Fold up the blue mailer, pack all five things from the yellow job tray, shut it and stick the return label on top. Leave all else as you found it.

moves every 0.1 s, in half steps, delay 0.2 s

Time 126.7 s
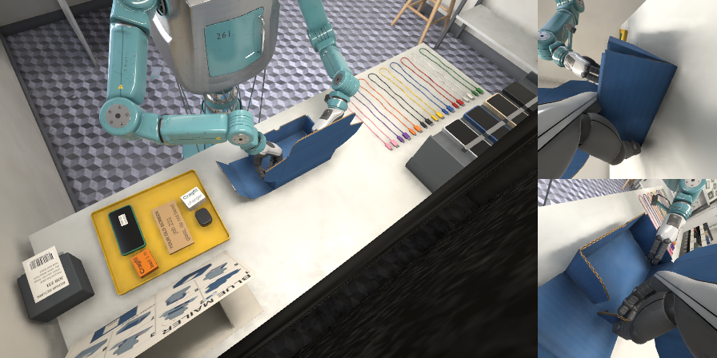C560 R510708375497595468585520549008t516535625i521558626m504557626e422656379 L559717403521579443581519556004t515465624i523447624m504445626e560688512

R502504504t500504500i500495500
R500508504t501511496i499493497m501497498
R498512505t503523490i499487493m501494495
R496514506t504531484i498483490m501492494
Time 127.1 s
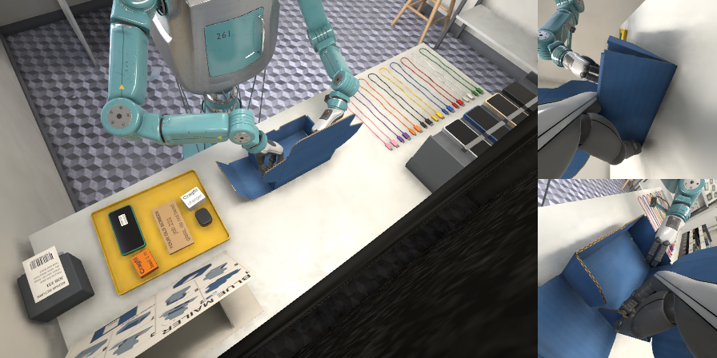C560 R511708376497594467585519549000t515537626i521553626m504553626e422657379 L559717403521579442581519556004t515465624i523447625m504445626e560688512

R496514506
R496514506t504529486i497482492m500492497
R496512506
R498512505
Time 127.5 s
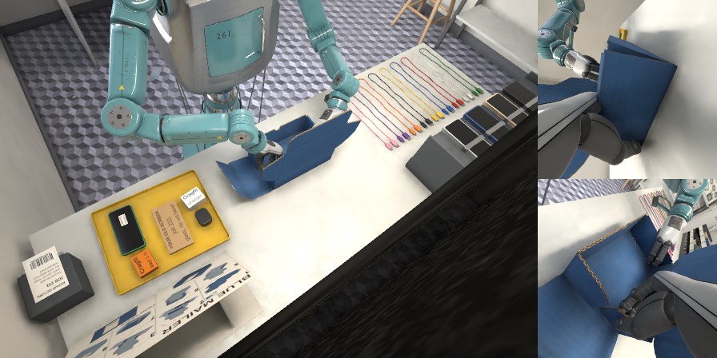C560 R510709377498594467585519548000t516539624i524551625m505552624e421657379 L559717403521579443581519556004t515464624i522447625m504444627e560688512

hold
hold
hold
Rt502516494i500491496m500496498
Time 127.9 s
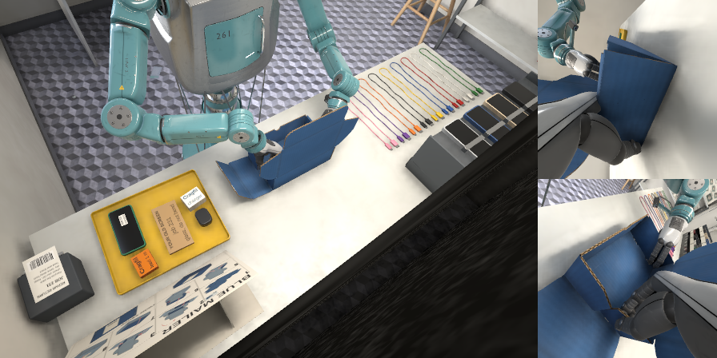C560 R510710378498594467585519549000t515539624i520552625m504551624e421658380 L559717403521579443581519556004t515464624i522447625m504444627e560688512

Rt501500500i500499500m500499500
Rt500499500i500501500m500501500
Rt500499500i500502500m500502500
Rt500500499i500503500m500503500
Rt500499499i500503500m500503500
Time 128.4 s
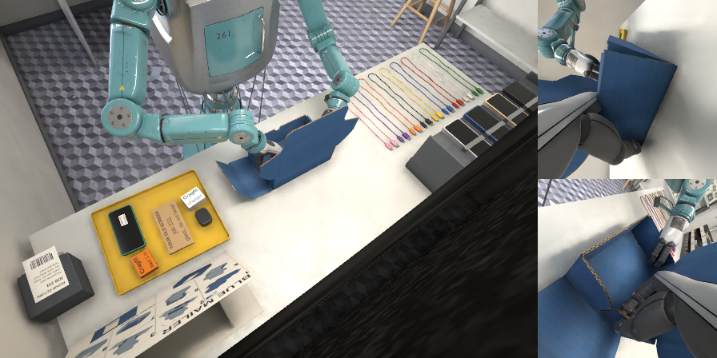C560 R510711378497594467585519549002t514536625i520553625m504552624e421658380 L559717403521579443581519556004t515464624i522447625m504444627e560688512

Rt501492500i500510500m500509501
Rm500510501
Rt500495500
Rt500499500
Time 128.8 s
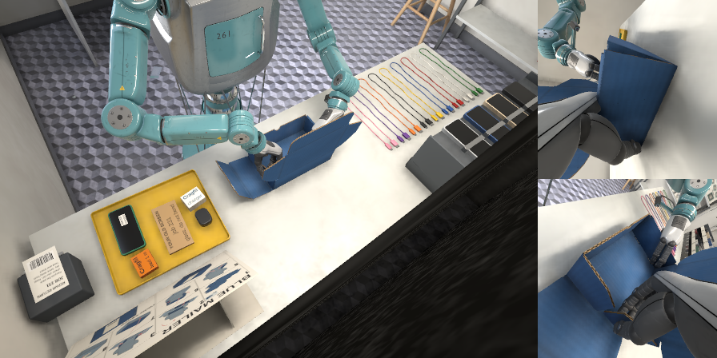C560 R510711378497594467585519549016t515530624i520561625m504561625e421658380 L559717403521579442581519556004t515464624i522447625m504444627e560688512

Lt502471487i497514493
Ri501501500
R500498500 Li499515493
R499494498 Li501517492
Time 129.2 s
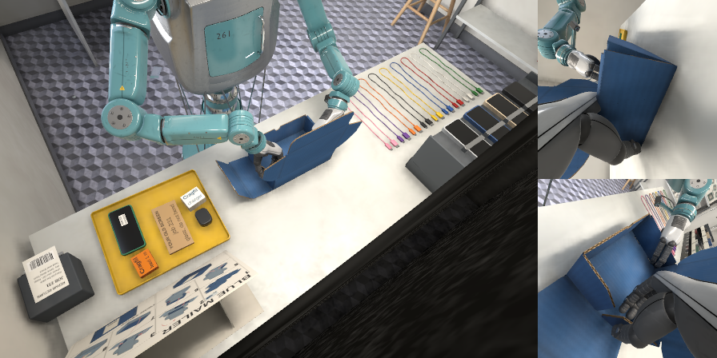C560 R510711378497594467585519549020t515529624i521564625m504564625e421658380 L559716403521579443581519556004t514464624i519447624m504444627e560688512

R499494498
R500496500 Li498515493
R500488500 Li502518492
R500468500
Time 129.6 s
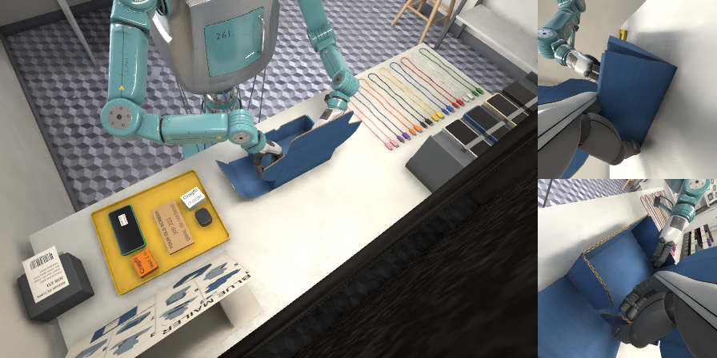C560 R510710378497594467585519549020t515529624i521565625m504564625e421658380 L559716403521579443581519556004t513464624i517447624m504445626e560688512

R499450503500502504500
R492444506496504512500 Li500516492
R484454513488506524500e530466483
R474474521482510540500
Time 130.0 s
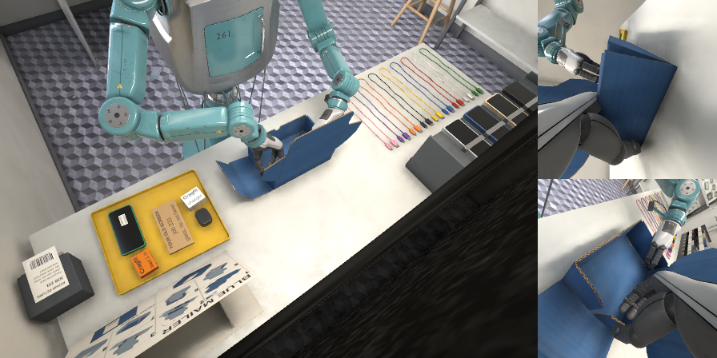C560 R509701378493594466585523547020t515529624i521565625m504564625e422654377 L559717403521579443581519556004t514464624i520447625m504444627e560688512

R468488528479512550500
R465494530478514552500
R467500525478512546500
R475510519483510537500
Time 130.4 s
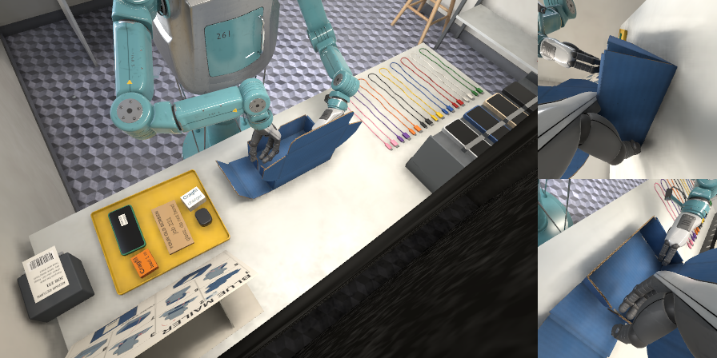C560 R501697383462581456576555535020t515529624i521565625m504564625e434649376 L559717403521579443581519556004t514464624i520447624m504444627e560688512

R486516512490506524500
R494520507
R498518501
R500518500501500502500
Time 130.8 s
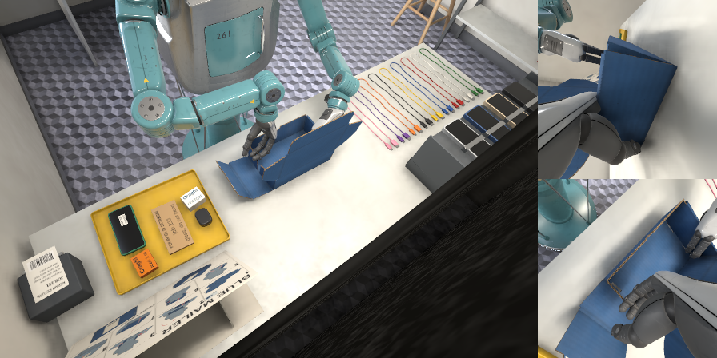C560 R497699386446569451566570526019t515529624i521563625m504564625e441649377 L559717403521579443581519556004t514464624i520447624m504444627e560688512

R502518499
R504518498i500508502
R504518498i500512503
R503518497i501515504
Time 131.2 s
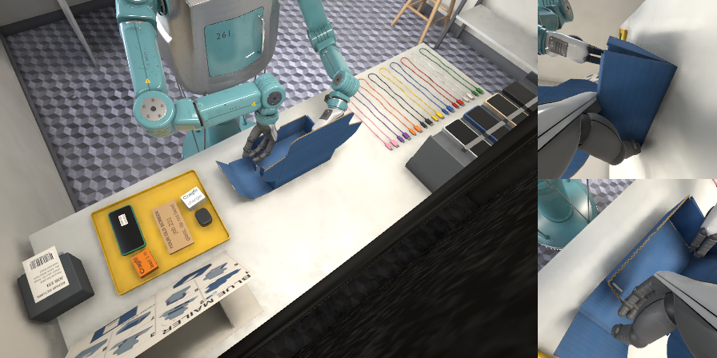C560 R497700385446569452566570526015t515529624i521555623m504564625e442650378 L559717403521579443581519556004t514465624i520447624m504444627e560688512

R503516497i501517504
R501516497i502519504
Ri502520504
R498514501i502522505
